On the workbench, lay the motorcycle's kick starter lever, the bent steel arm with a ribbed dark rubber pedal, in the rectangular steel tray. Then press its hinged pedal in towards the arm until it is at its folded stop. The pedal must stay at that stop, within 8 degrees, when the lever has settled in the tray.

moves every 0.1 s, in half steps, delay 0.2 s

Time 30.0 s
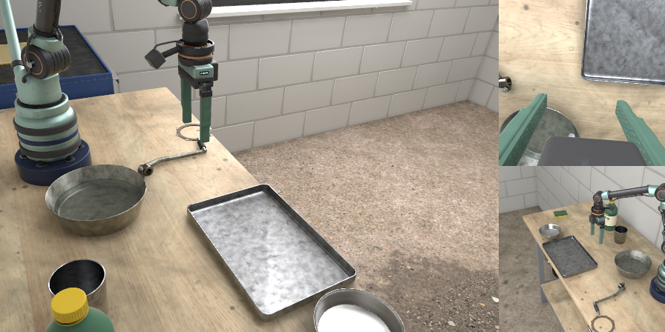C532 R480601439499600500548501412080

hold
R494508517
R482520542
R470532566499498497500
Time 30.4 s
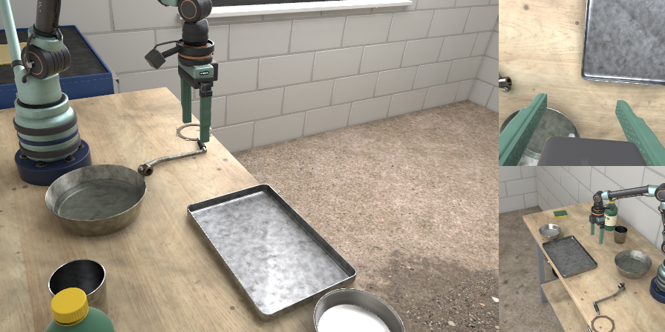C532 R479601440499600500548501412080

R465540581
R462546586500498500500
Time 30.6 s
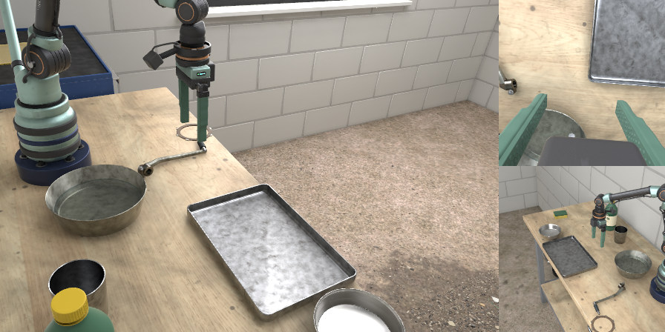C532 R476605447500600500549500413080

R462548586501498503468
R462550586
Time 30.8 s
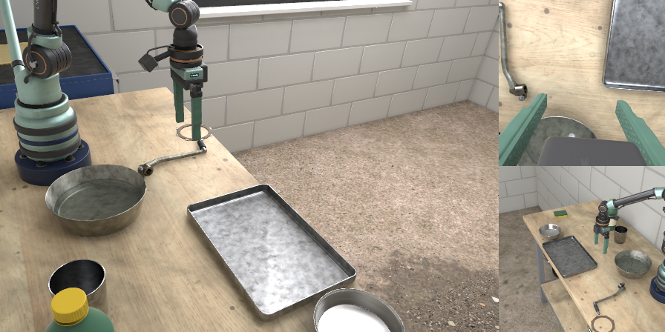C532 R473608454501600500549500413080

R462552586500498500500
R463556584
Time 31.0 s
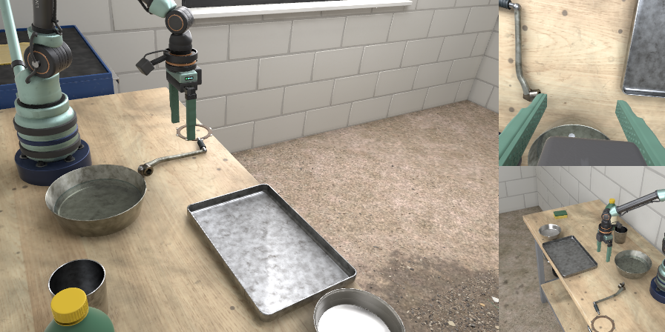C532 R469615465500600500550500413056

R465558581500498500500
R466564577
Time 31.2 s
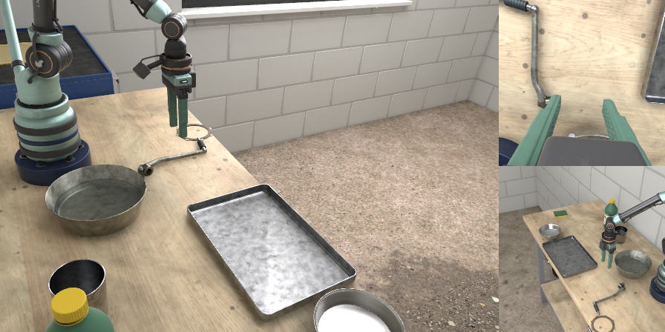C532 R465621474500600500550500414048

R467570573500498500500
R472572562
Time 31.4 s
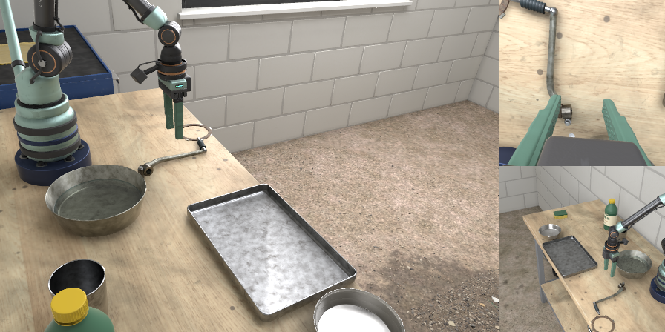C532 R461627482500600500551500414048

R479568548
R487550529
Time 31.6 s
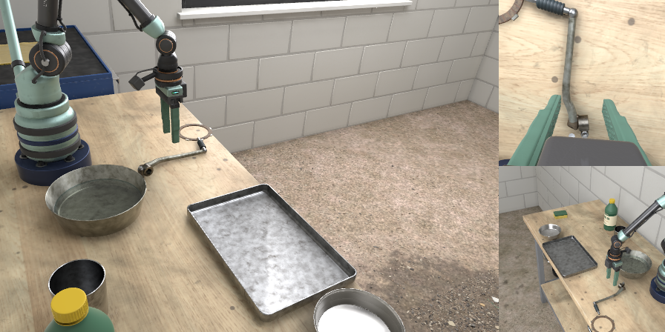C532 R458635489500600500551500414048

R495522513
hold
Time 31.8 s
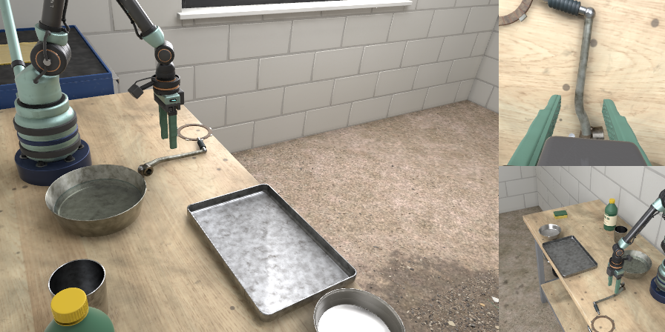C532 R456641493500600500551500414048

hold
hold
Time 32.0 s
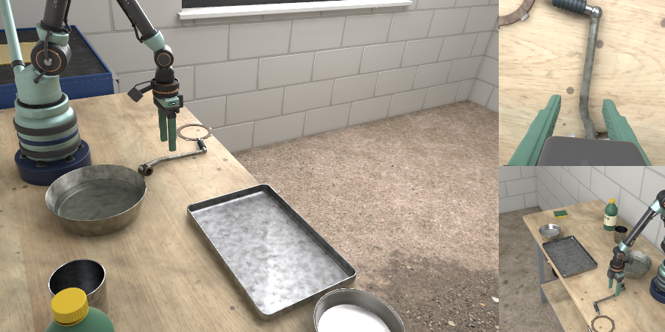C532 R456641493500600500551500414048

hold
R500524496500500500494
R501546492
R501550492
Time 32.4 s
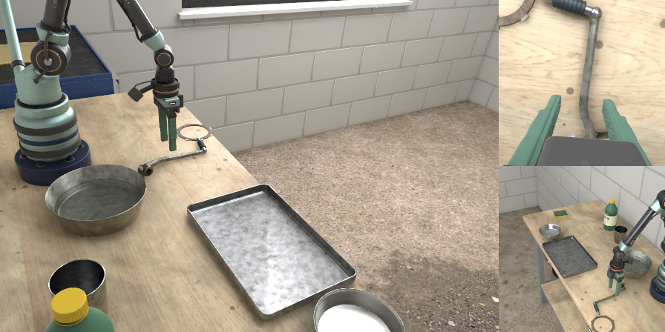C532 R456642493500600500551500414048

R501542496
R501530498
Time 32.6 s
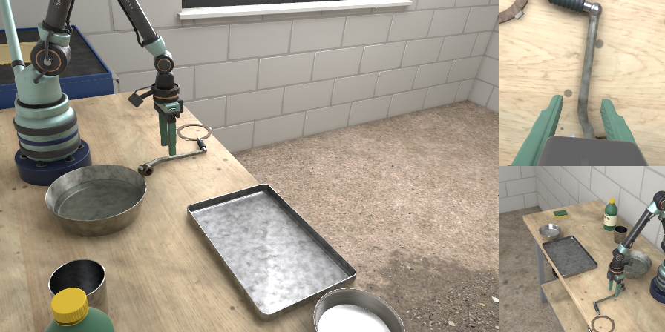C532 R456647492500600500551500414042

R500516500
R500506500
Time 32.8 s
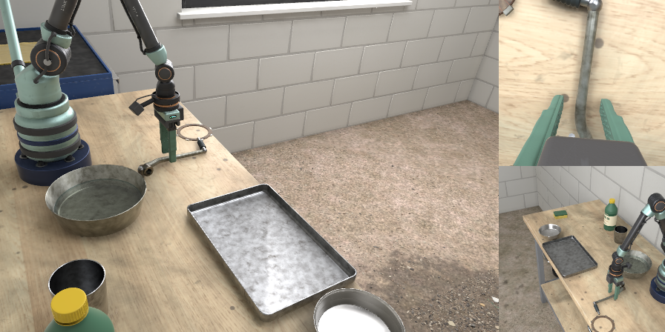C532 R456652492500600500551500414042

hold
hold
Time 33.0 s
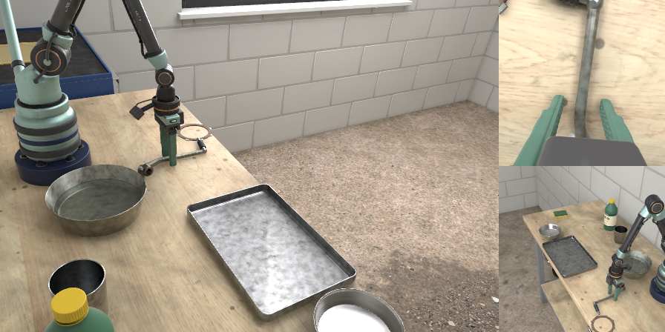C532 R457653492500600500551500414042

R500500500500500500460
R500500500500500500460
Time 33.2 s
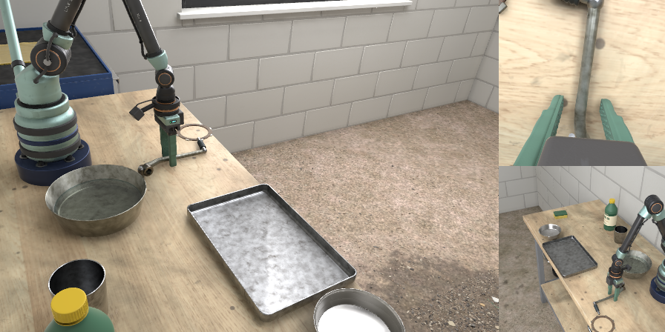C532 R457653492500600500551500414042

R500500500500500500460
R500500500500500500487
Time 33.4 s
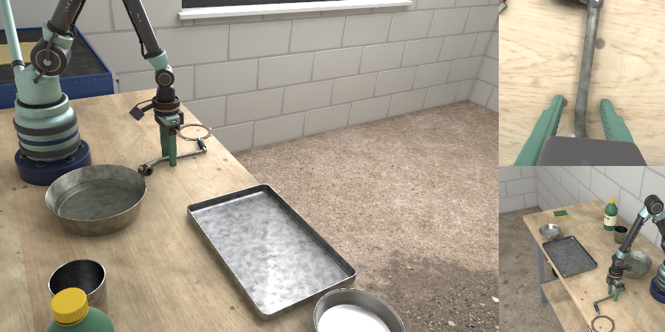C532 R457653492500600500551500414013

hold
R500500500500500500500
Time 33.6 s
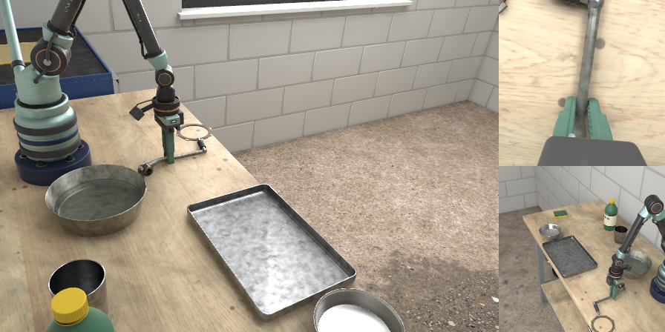C532 R457653492500600500552500415013

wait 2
R501472498
R505446493500500500500
R522434470500496500500
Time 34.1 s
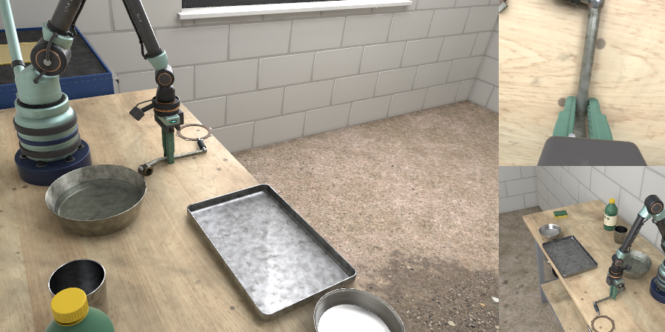C532 R456651491500600500552500414013

R541438443500492500500
R556458423500486500500
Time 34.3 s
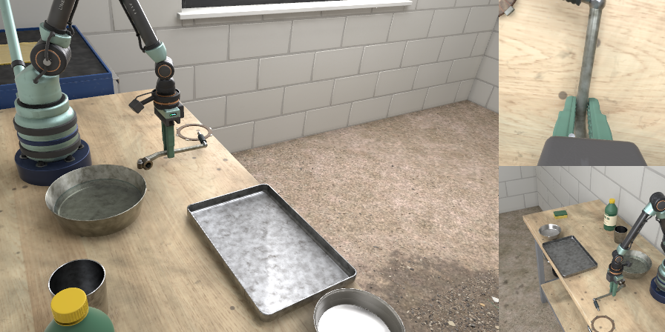C532 R458644489500600500553500415013

R562478412500482500500
R563492409500480500500
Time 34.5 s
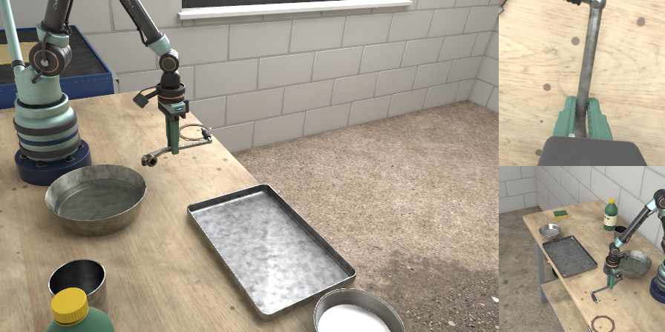C532 R464640481500600500557500418013

R564496407501480498500
R563498409499478497500
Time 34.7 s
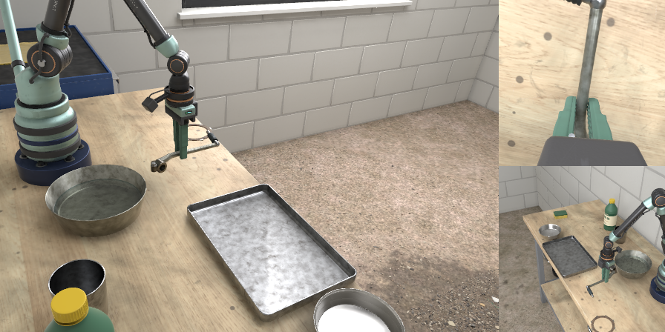C532 R470639472499600500563501422013

R564498407499478497500
R566498407500476500500
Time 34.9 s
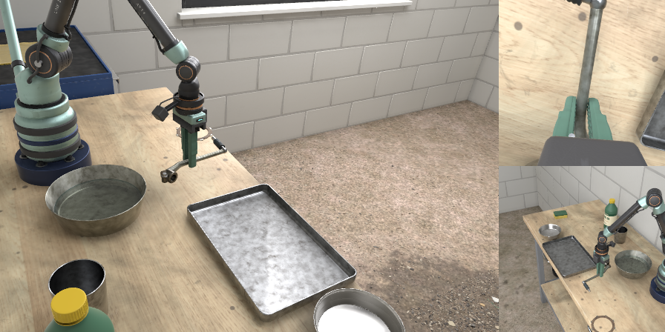C532 R475639464499600500567500426013

R566498407500476500500
R566498407499476497500
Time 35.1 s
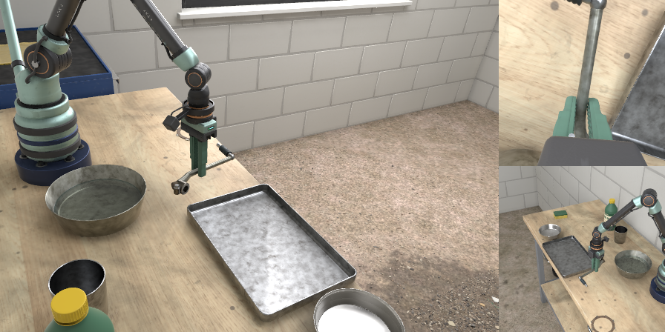C532 R483639452499600500574501433013

R566498407499478497500
R566500407499478497500
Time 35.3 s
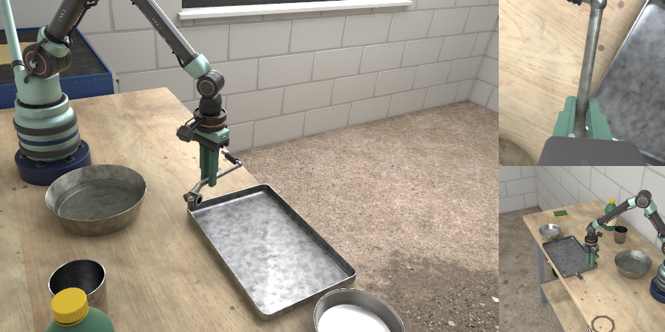C532 R490639443499600500580501440013

R564502407499478497500
R564506407499480497500
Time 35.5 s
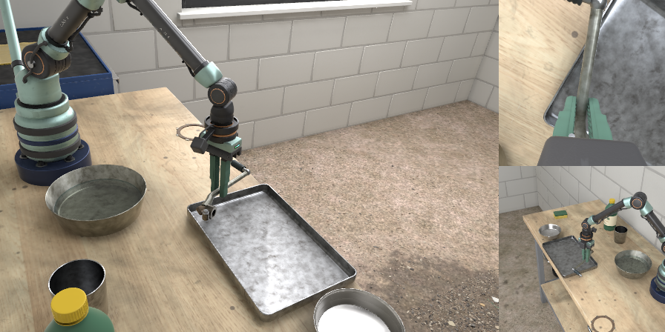C532 R496639433499600500585501447013

R562510410499482497500
R554514422498486499500
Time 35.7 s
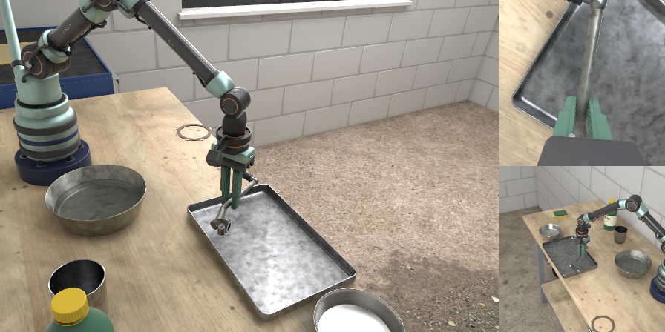C532 R503640424499600500588501453013

R543516439498492499500
R526512465499496497500
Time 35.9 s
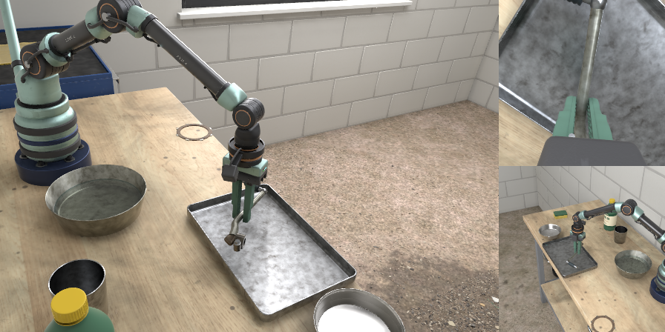C532 R508641415499600500591501458013

hold
hold
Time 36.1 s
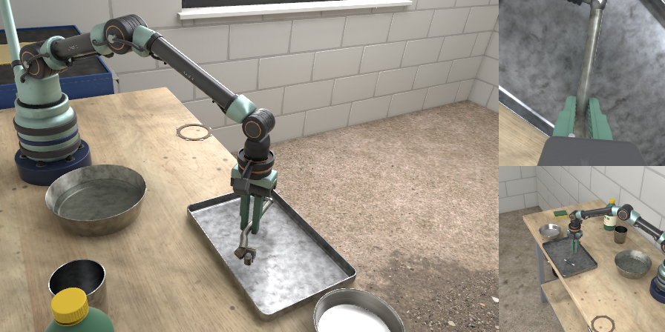C532 R511643411500600500591501459013

hold
R501514503500502500500
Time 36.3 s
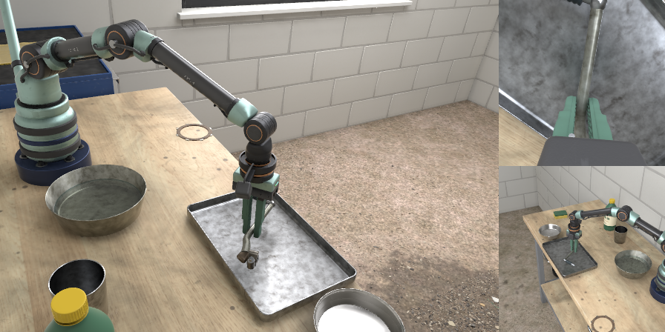C532 R511643411500600500591500460013

R502532505
R500538506
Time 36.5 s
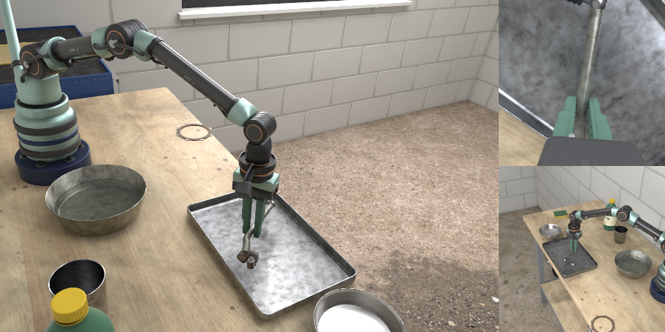C532 R511644411500600500591500459013

R501530503
R500516500
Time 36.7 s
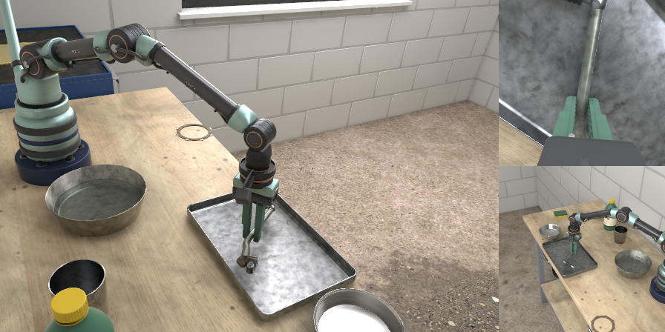C532 R512648412500600500591500459013

R500510500500500500519
hold
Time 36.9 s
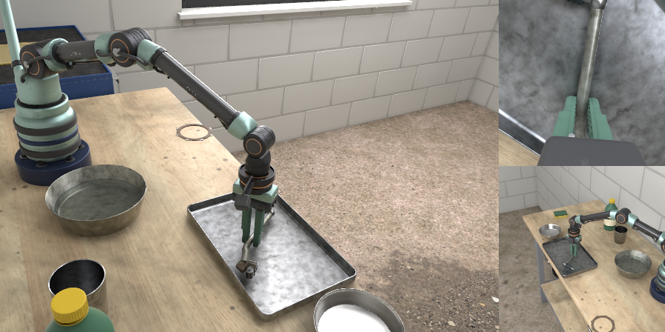C532 R511652412500600500591500459013

hold
hold
